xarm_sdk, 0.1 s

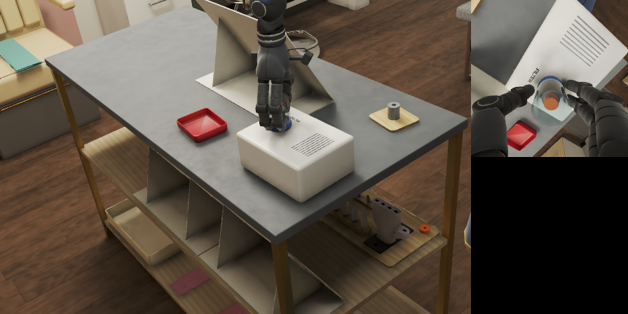R 638 133 135, 0 0 -100, -43 90 0, 56, tips 0 -40 176, 15 39 178, -15 39 178. Base. Camera -237 979 844, 65 -52 -55, -69 -72 -14
arm.set_servo_cartesian([638.5, 133.3, 134.8, 179.8, 0.2, -154.5])
arm.set_gripper_position(312)
arm.move_thumb(0.0, -39.7, 176.3)
arm.move_index(15.2, 38.7, 178.2)
arm.move_middle(-15.2, 38.7, 177.9)
base.move(0.0, 0.0, 0.0)

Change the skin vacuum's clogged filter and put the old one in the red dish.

arm.set_servo_cartesian([637.9, 132.4, 135.2, 179.8, 0.1, -176.7])
arm.move_thumb(0.0, -40.1, 176.4)
arm.move_index(15.2, 38.3, 178.2)
arm.move_middle(-15.2, 39.1, 177.9)
base.move(0.2, 0.1, 0.0)
